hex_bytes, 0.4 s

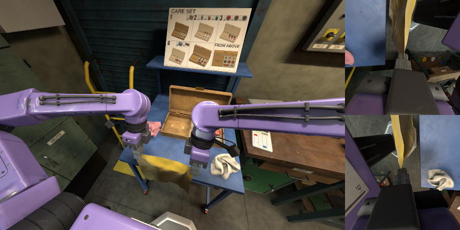R 77 414 155, -8 95 -30, 25 31 92, 2. L -130 414 211, -8 95 -30, -24 -31 -92, 2. Base. Camera 1412, 0 69 72, 100 0 0

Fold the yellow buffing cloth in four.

7F382A88680C7FC800FFF7F97D587F7E7807803FFF800800800
